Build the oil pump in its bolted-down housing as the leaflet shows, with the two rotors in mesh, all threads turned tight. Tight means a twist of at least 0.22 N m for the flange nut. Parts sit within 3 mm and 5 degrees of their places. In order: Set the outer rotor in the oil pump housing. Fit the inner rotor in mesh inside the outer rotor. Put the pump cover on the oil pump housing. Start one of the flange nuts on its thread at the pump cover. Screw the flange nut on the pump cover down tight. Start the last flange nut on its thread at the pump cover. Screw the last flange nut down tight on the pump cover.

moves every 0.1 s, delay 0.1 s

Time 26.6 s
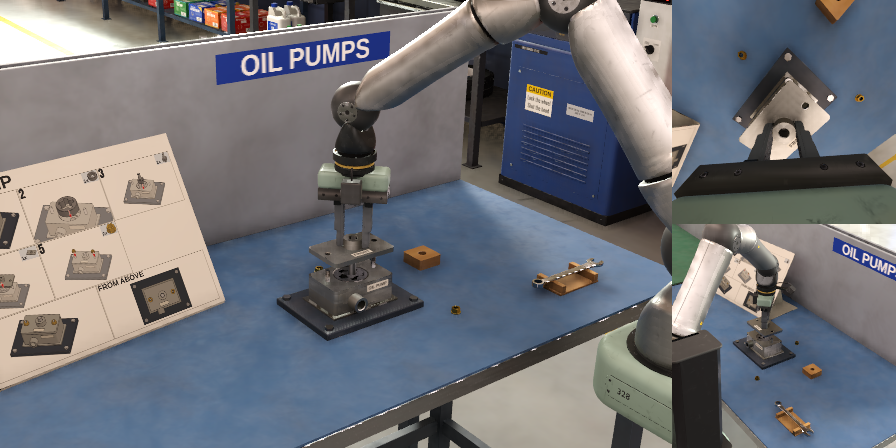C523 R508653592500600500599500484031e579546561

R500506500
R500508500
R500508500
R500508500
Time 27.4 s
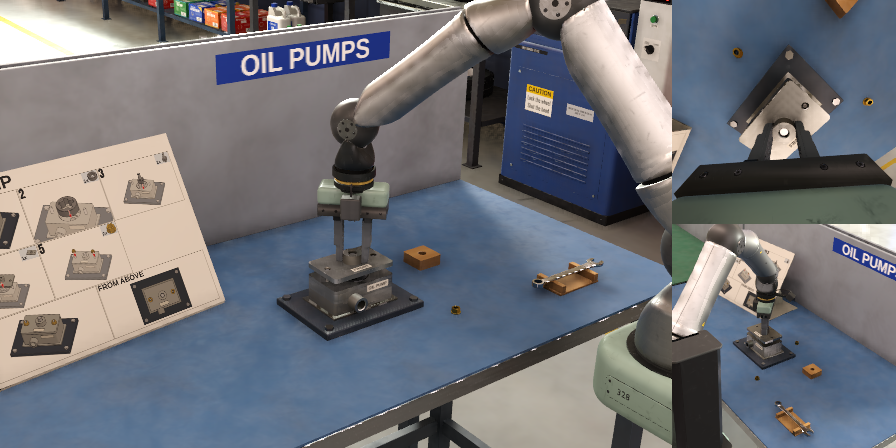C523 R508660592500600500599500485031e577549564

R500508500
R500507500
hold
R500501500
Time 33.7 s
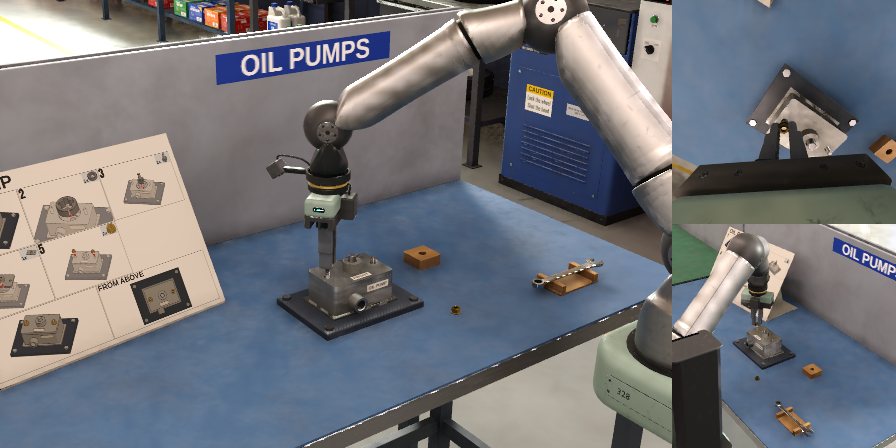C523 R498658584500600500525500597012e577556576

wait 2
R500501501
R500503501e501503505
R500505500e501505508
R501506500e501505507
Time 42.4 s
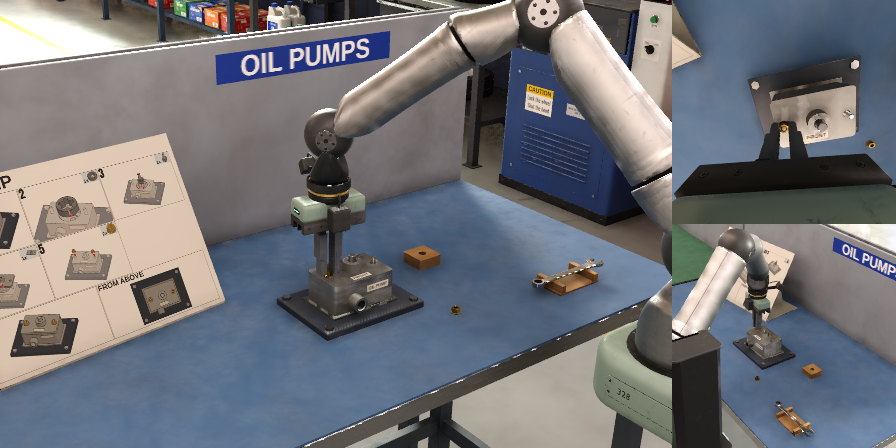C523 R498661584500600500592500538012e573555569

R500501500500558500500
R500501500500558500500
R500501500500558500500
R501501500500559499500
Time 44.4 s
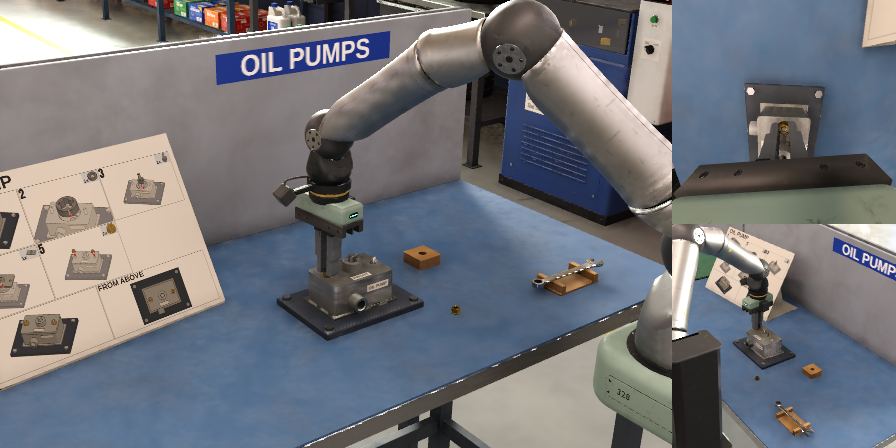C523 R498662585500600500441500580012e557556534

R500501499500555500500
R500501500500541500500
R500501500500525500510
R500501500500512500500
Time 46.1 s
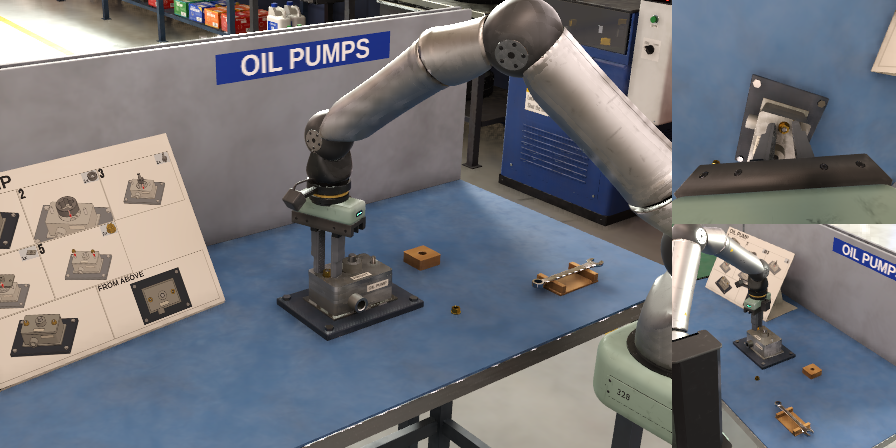C523 R498662585500600500410499544022e559555537

R500500500500442500500
R500500499500442500500
R500499500500442500500
R500500500500441500500
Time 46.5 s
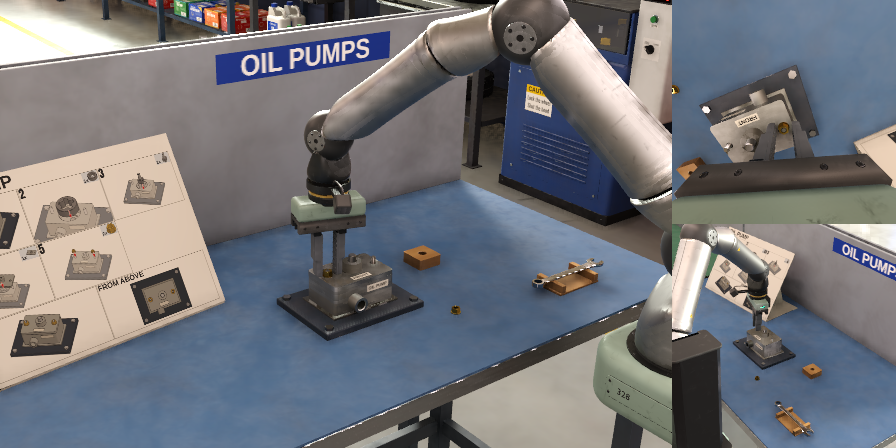C523 R498662584500600500409500458022e562553545

R500501500500442500500
R501500500500442499500
R500500500500442499500
R500500500500442500500
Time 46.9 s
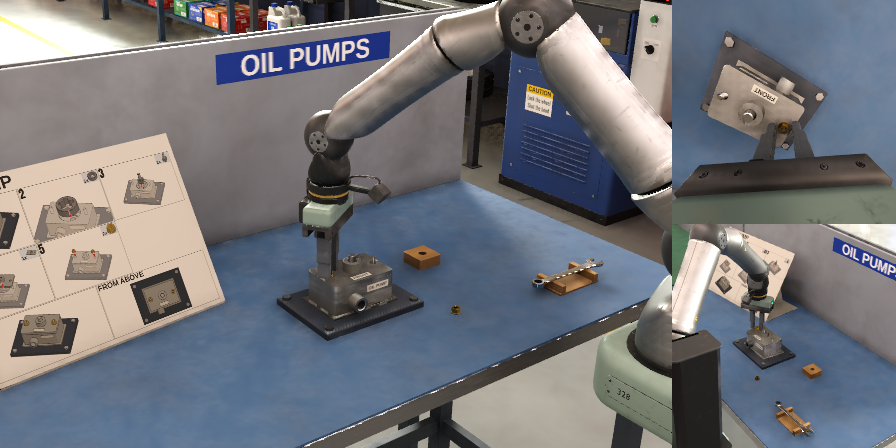C523 R498662584500600500477500403022e566552552

R500500500500442500500
R500500500500442500500
R500500500500442500500e508502520
R500500500500442500500
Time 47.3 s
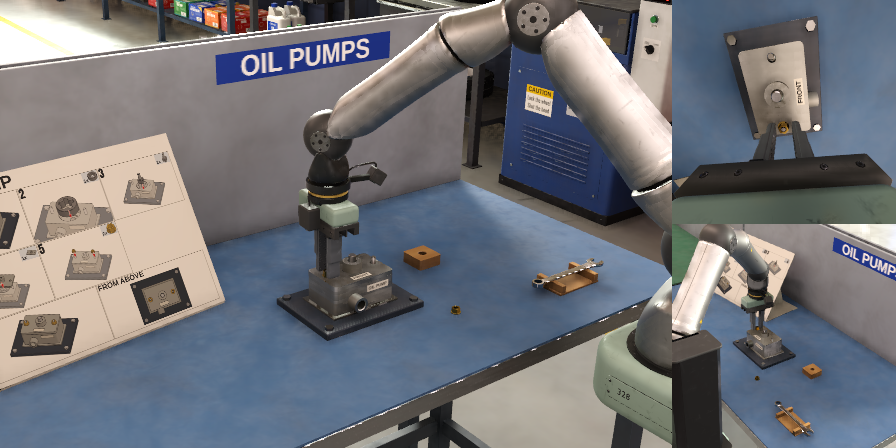C523 R498662584500600500561500421022e568553559

R500500501500442500500
R500500500500442500500
R500500500500442500500
R500501500500442500500
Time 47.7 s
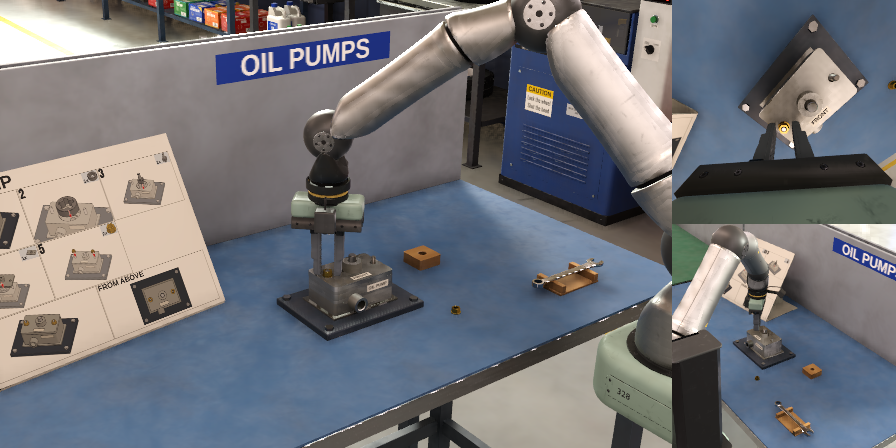C523 R498662584500600500600500498022e572554567

R500501500500442500500
R500500500500442500500
R500500500500444500500
R500500500500458500500
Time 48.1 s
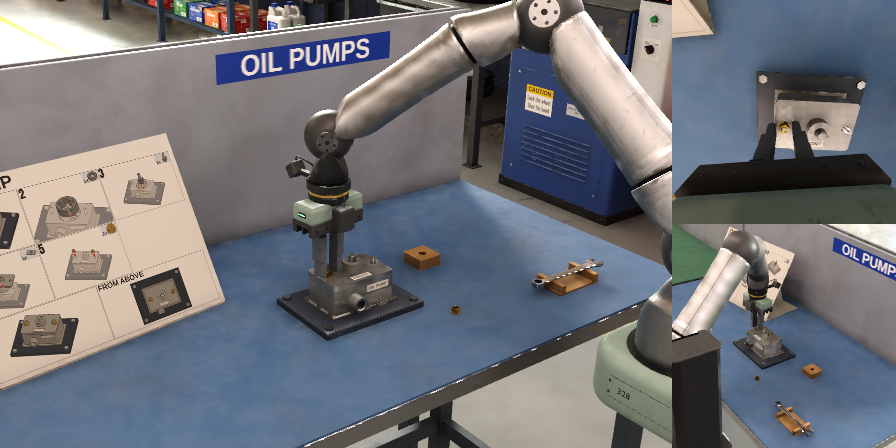C523 R498662584500600501564500577022e575556574

R500500500500475500478
R500500500500489500500
hold
hold
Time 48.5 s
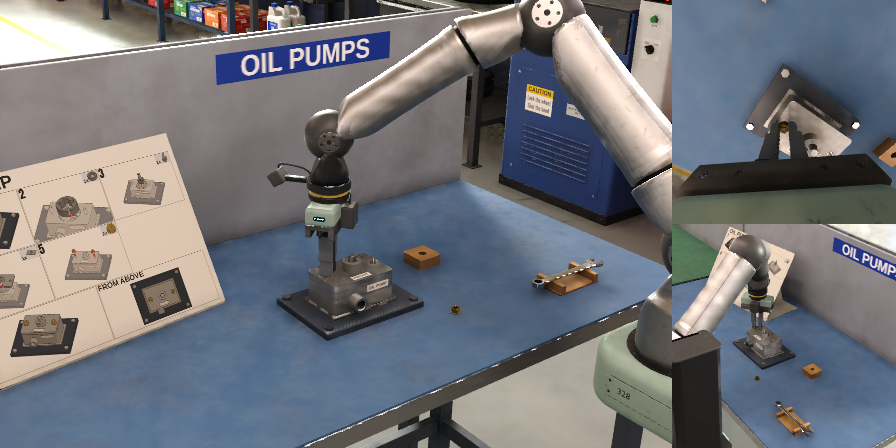C523 R498662585500600501525500597012e576558578

R500500500499503500500
R500500500499518500500
R500500500500536500500
R500500500500548500500
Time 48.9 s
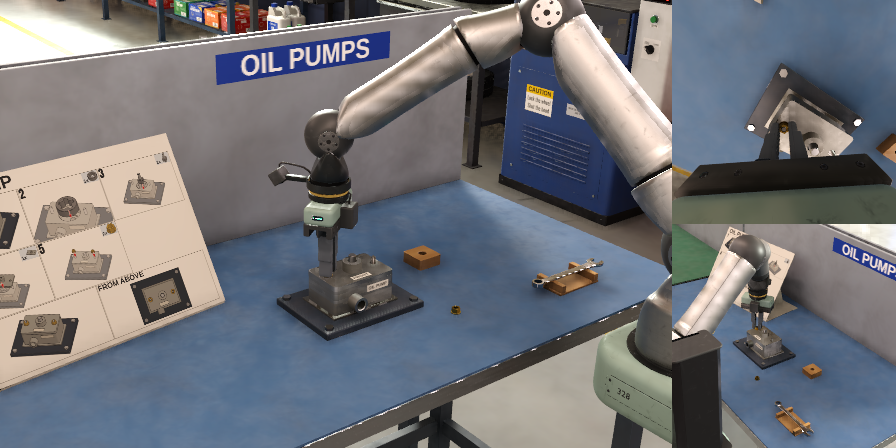C523 R498662584500600500536500593012e576558577

R500500500500555500500
R500501500500558500500
R500501500500558499500e494496485
R500501500500558499500
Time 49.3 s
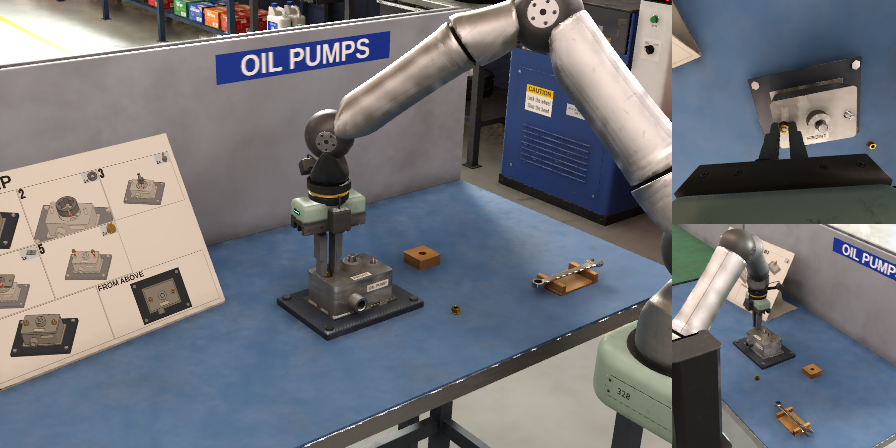C523 R498662584499600500592501538012e573555570

R500500500500558500500
R500501500500558500500
R500501500500558500500
R500501500500558499500
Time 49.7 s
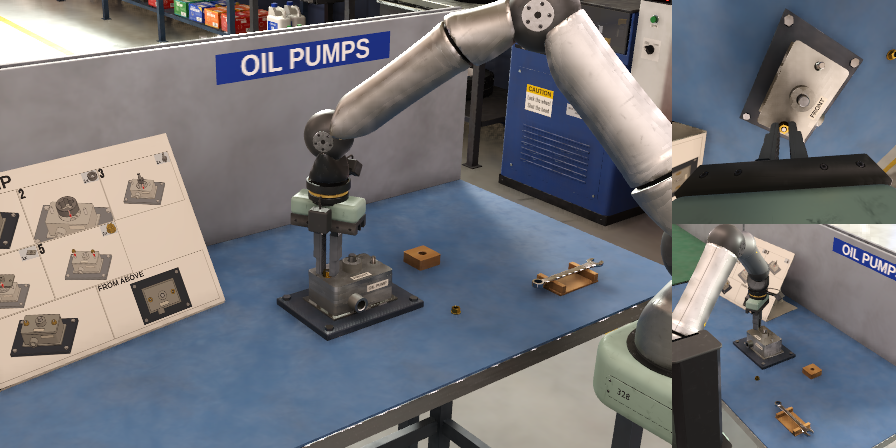C523 R498662584500600500588500452012e570553563

R500501500500558499500
R501501500500559500500
R501501500500559500500
R501501500500558499500
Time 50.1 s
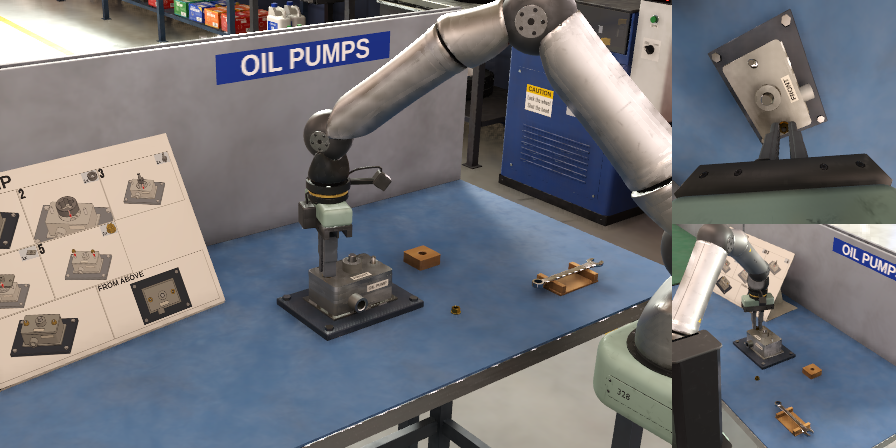C523 R498662585500600500517500401012e567552555

R500501500500558499500
R500501500500558500500e494501487
R500501500500558500500
R500501499500558500500
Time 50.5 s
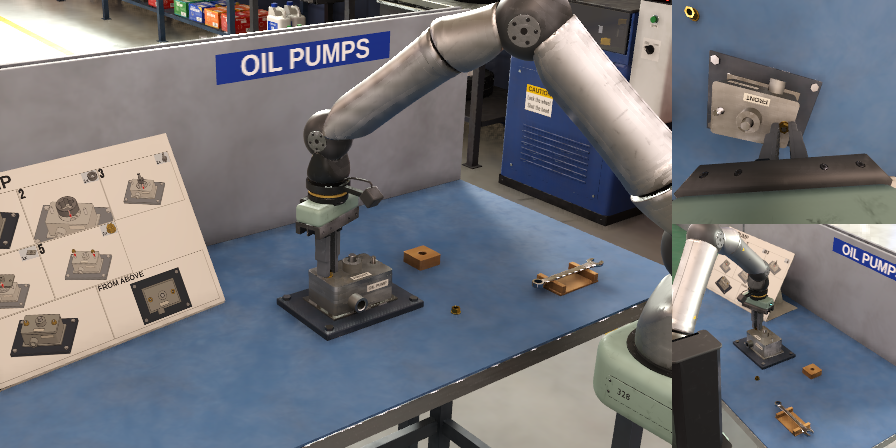C523 R498662585500600500434500425012e564553548

R500501499500558500500
R500501499500558500500
R500501499500558500500
R500501499500558500500
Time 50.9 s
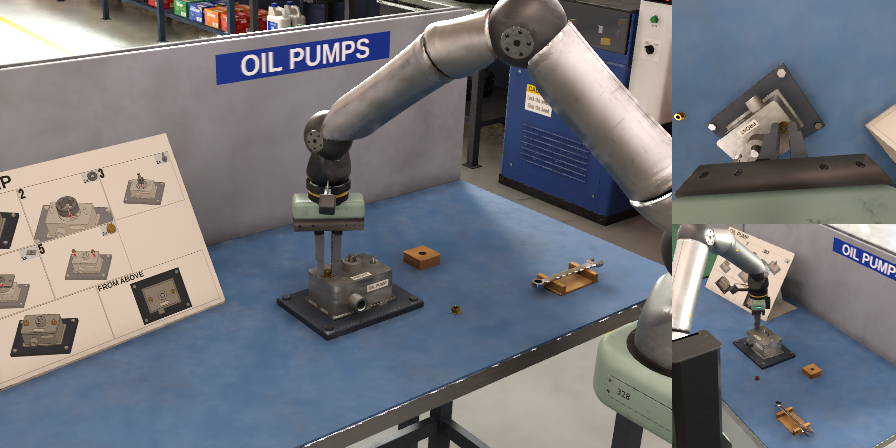C523 R498662585500600500400500504012e560554541

R500501499500558500500
R500501499500558500500
R500501499500558500500
R500501499500558500500
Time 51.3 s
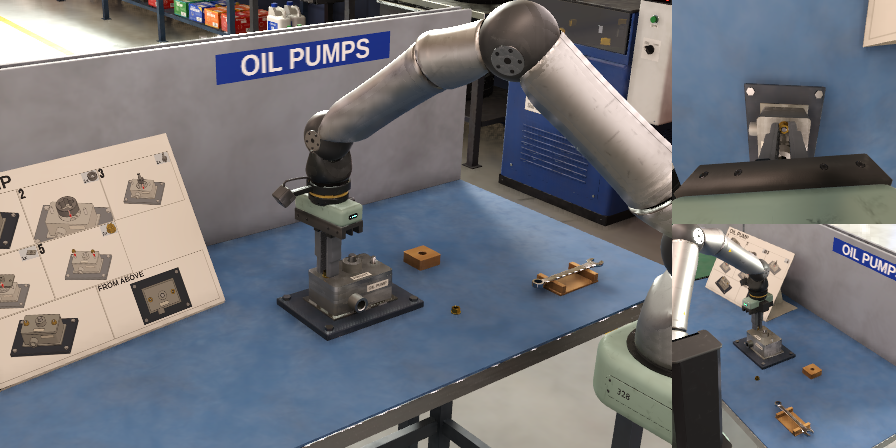C523 R498662585500600500441500581012e556556534

R500501500500555500500
R500501500500541500500
R500501500500525500510
R500501500500512500500
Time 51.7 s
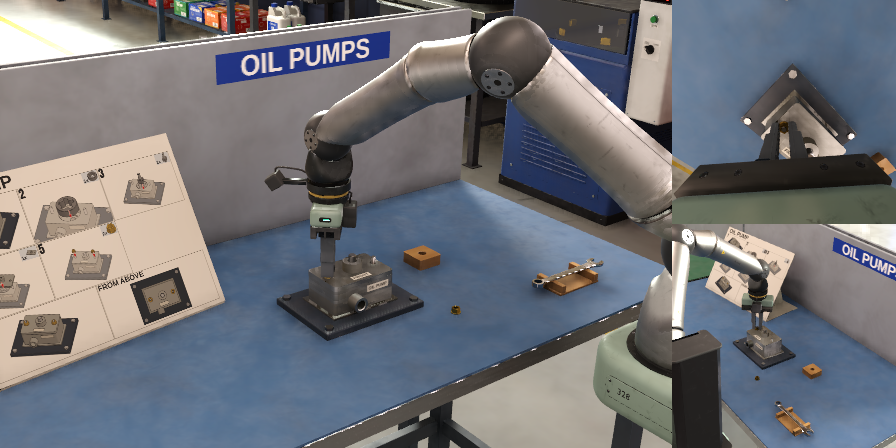C523 R498662585500600500515500599012e553560527

hold
hold
R500499500
hold
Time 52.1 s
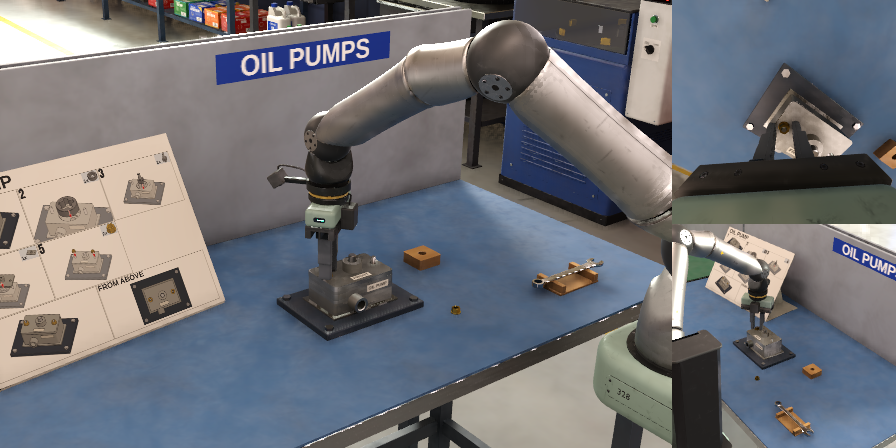C523 R498662585500600500525500597022e552561526

hold
hold
R500500500500482500500
R500500500500462500500
R500500500500451500500e509490517
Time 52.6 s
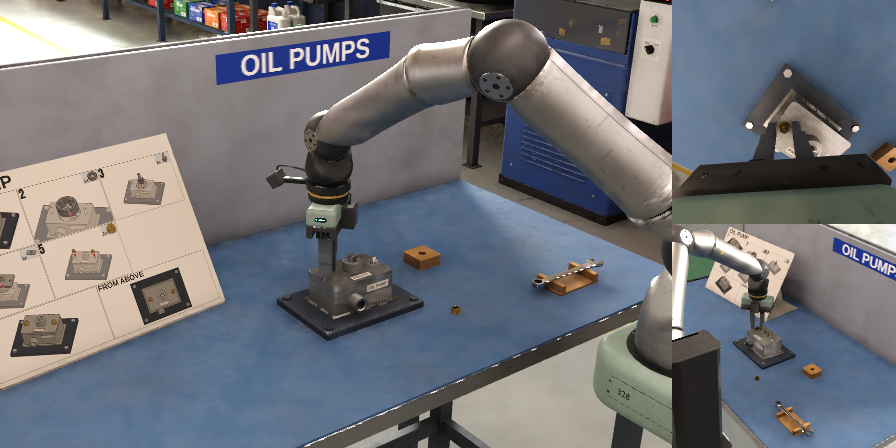C523 R498662584500600500514500599022e553560527

R500500500500445500500
R500500501500442500500
R500500500500442500500
R500500500500442500500
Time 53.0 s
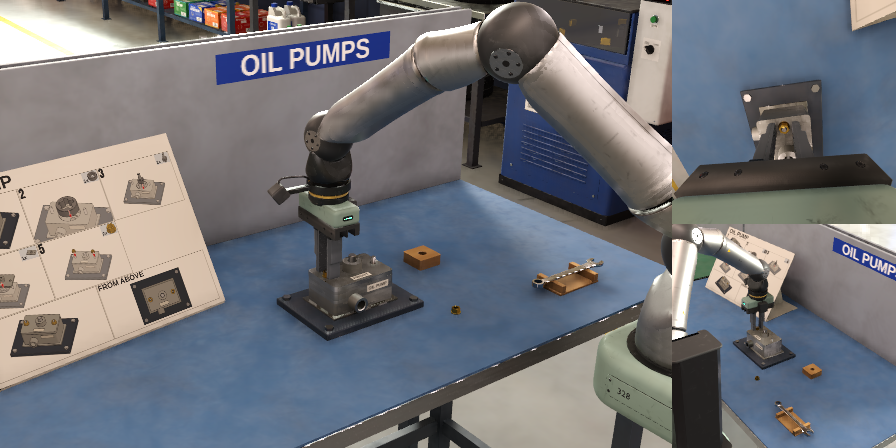C523 R498662585500600500438500578022e557556534

R500500500500442500500
R500500500500442500500
R500500500500442500500
R500500500500442500500
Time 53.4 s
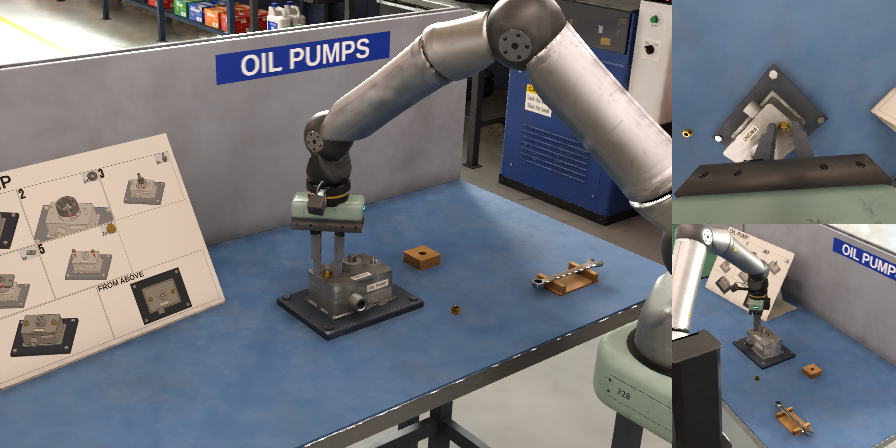C523 R498662585500600500400500500022e560554541

R500500500500442500500
R501500500500442499500
R500500500500442499500
R500500500500442500500
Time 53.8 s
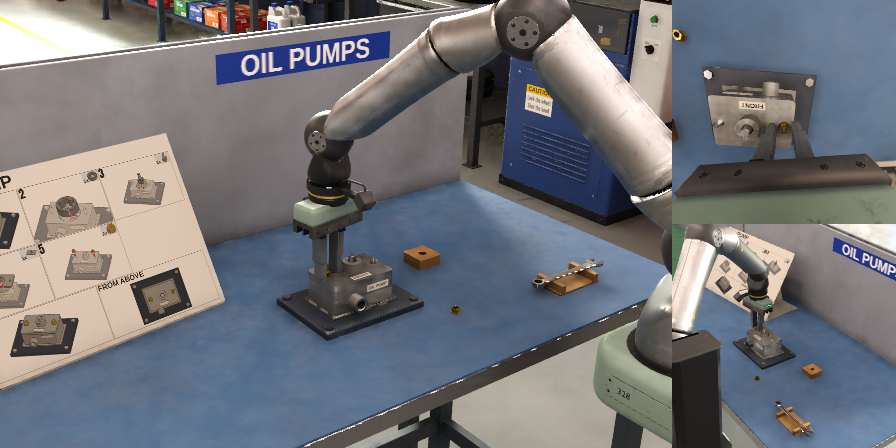C523 R498662585500600500437500422022e564553548

R500500500500442500500
R500500500500442500500
R500500500500442500500e509502520
R500500500500442500500
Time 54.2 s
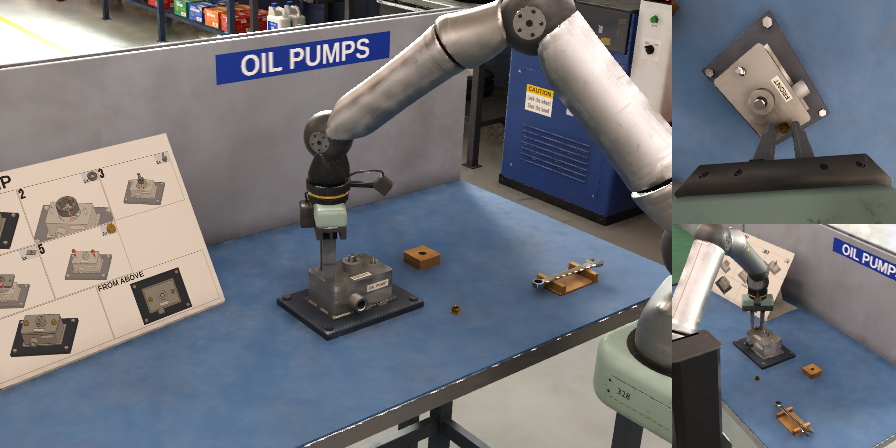C523 R498662585500600500521500402022e567552555

R500500500500442500500
R500500499500442500500
R501500500500441500500
R500500500500442500500
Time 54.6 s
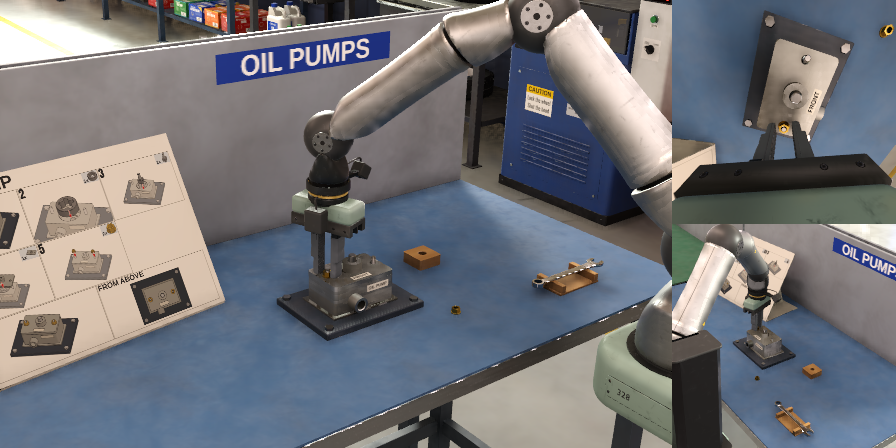C523 R498662584500600500589500455022e571553563

R500500500500442500500
R500500500500442500500
R500501500500442500500
R500501500500442500500
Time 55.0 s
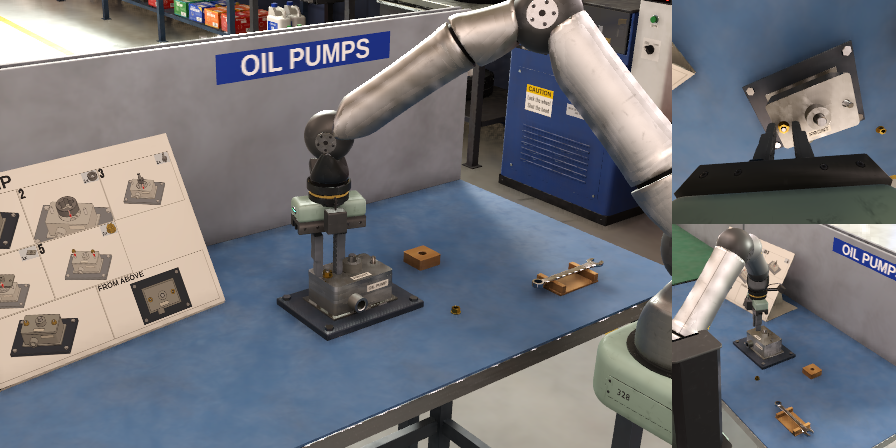C523 R498662584500600500591500541022e574555570

R500500501500445500500
R500500500500459500500
R500500500500475500478
R500500500500488500500
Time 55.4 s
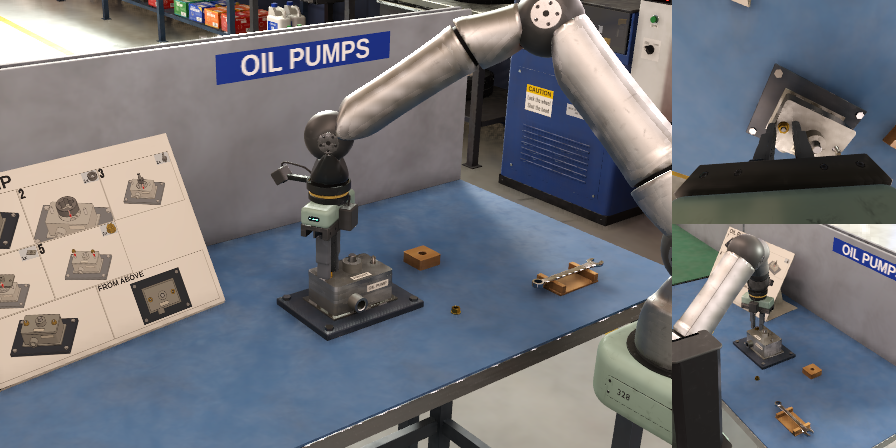C523 R498662585500600500535500594022e576558577

hold
hold
R500500500500504500500
R500500500500519500500
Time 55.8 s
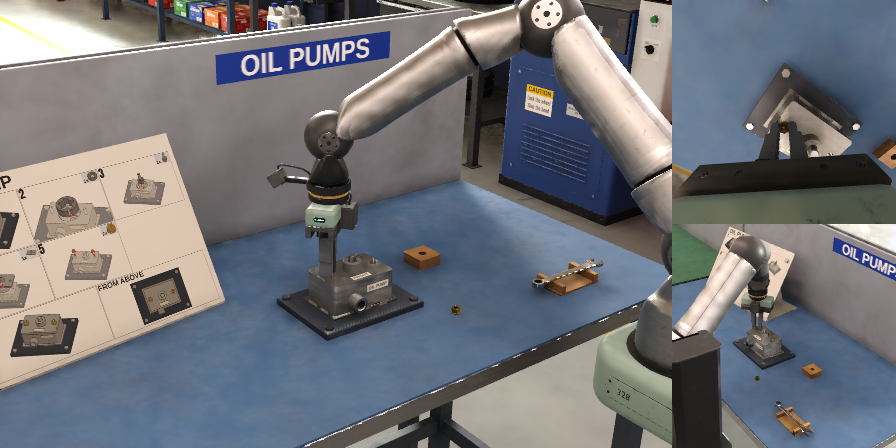C523 R498662585500600500525500597012e576558578

R500500500500536500500
R500500500500548500500
R500500500500555500500e494494486
R500500500500557500500
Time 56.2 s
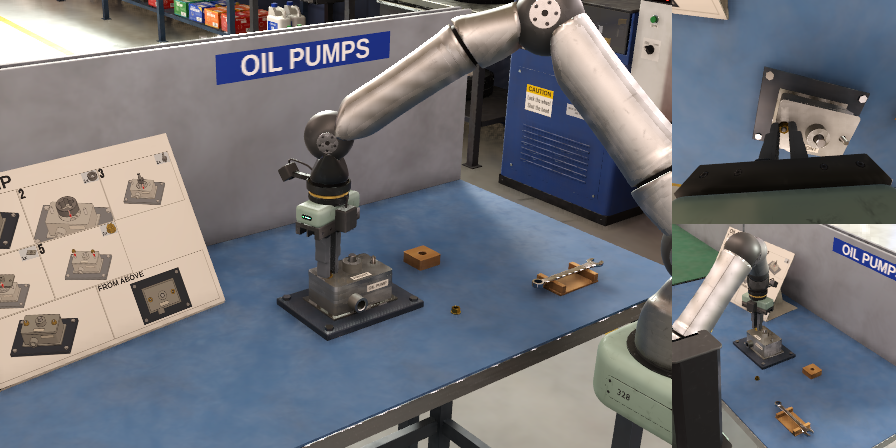C523 R498662584500600500567500574012e575556573

R500500500500558500500
R500500500500559500500
R500500500500558499500
R500500500500558499500
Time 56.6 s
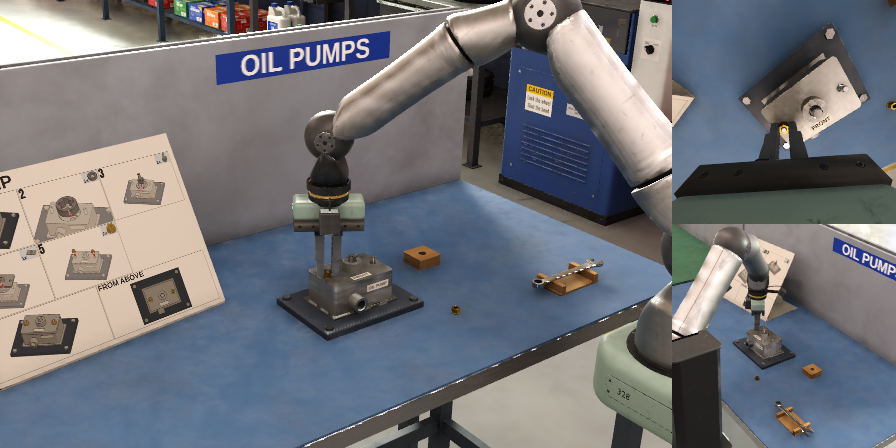C523 R498662584500600500600500494012e572554566

R500500500500558500500
R500501500500558500500
R500502500500558499500
R501503500500558499500
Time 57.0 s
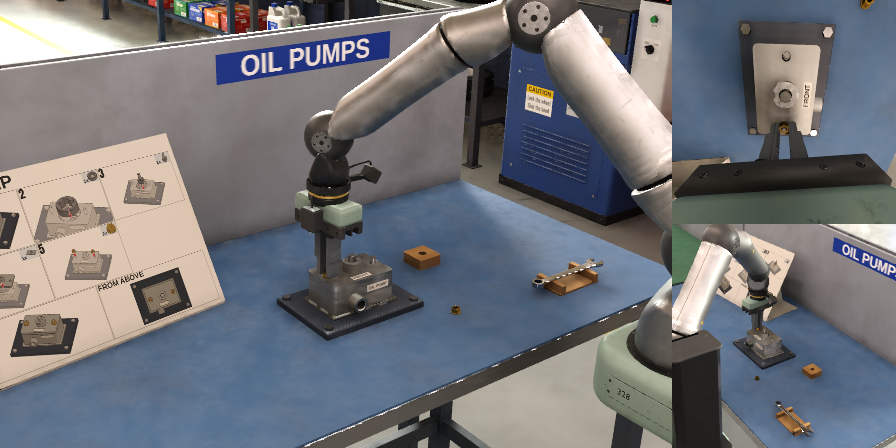C523 R498662584500600500558500419012e568553559

R501504500500558500500
R501504500500558500500
R501505500500558499500e492503487
R501506500500558499500
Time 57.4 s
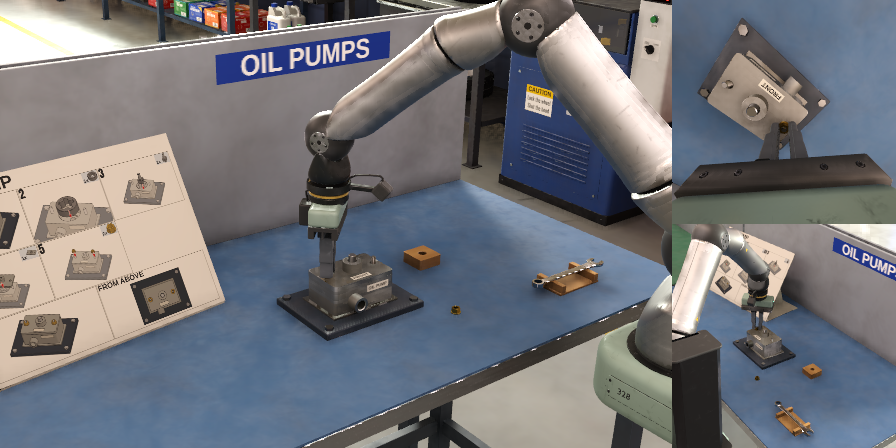C523 R498662585499600500473500404012e565552551

R500507499500558499500
R500508499500558499500
R500509499499559500500
R500509499500558500500
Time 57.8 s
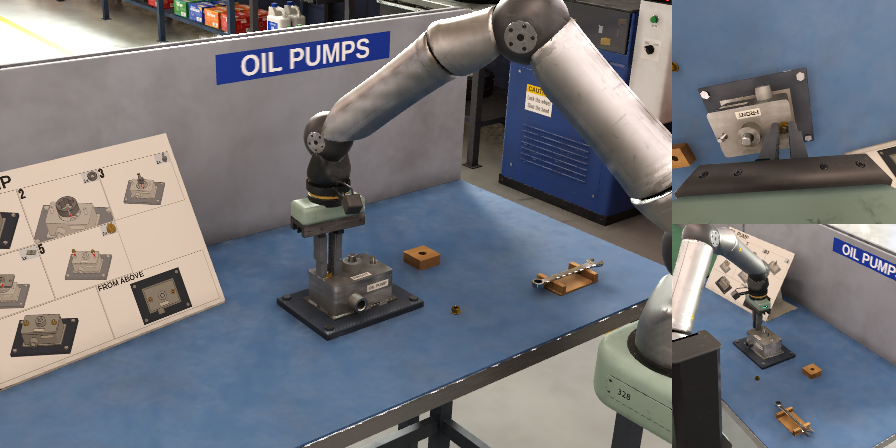C523 R498662585500600500408500460012e562554545

R500510499500558500500
R500510499500558500500
R500510499499558500500
R500510499499558499500
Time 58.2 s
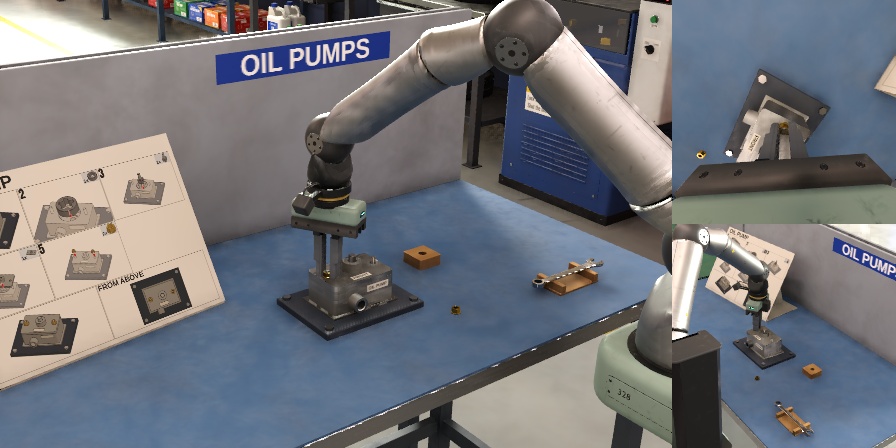C523 R498663585499600500412499547012e558556537

R500511499500558499500
R500511499500558499500
R500511500500555499500
R500511500500541500500
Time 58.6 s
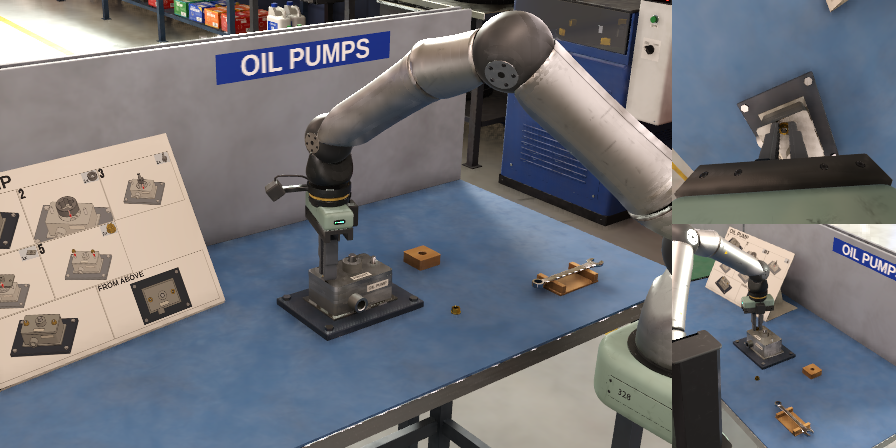C523 R498663585499600500481500598012e554559530

R500511500500526500500
R500511500500519499500
R500511500500518499500e495506498
R500511500500517499500
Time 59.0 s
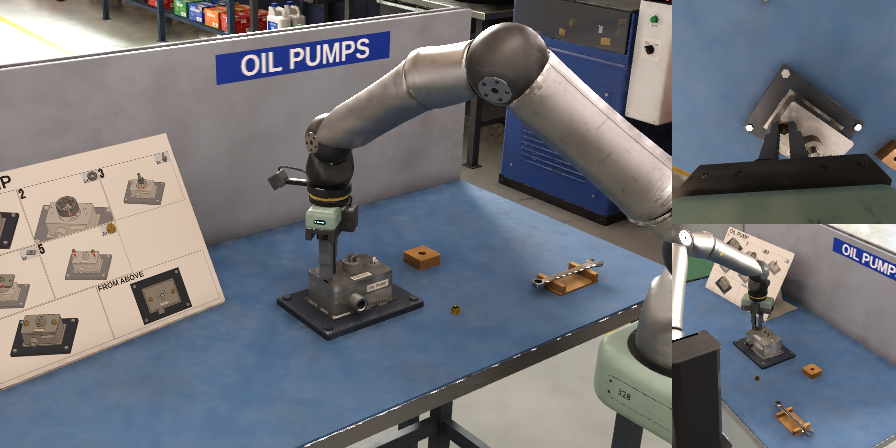C523 R498663585499600500529500596012e551562526

R500511500500515499500
R500511500500514499500
R500511500500512500500
R500511500500511500500
